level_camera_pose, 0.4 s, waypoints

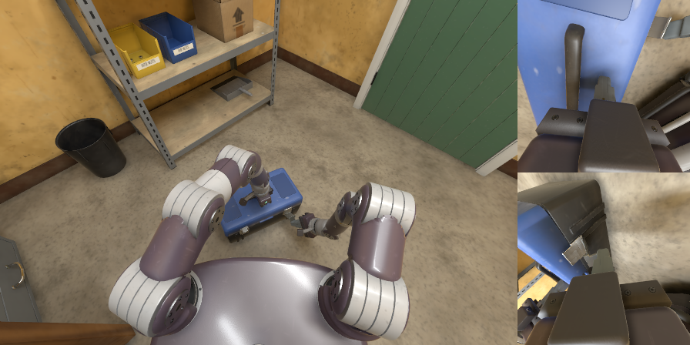R 166 979 399, -53 74 42, 33 63 -70, 0. L 16 899 459, 7 100 5, 44 1 -90, 0. Camera 1091, 0 82 57, 100 0 0
R541745350447574542533563430000 L504725365507600505544501410000

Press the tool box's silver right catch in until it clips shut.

R537738358447574542533564430000 L504728363508600505544501410000
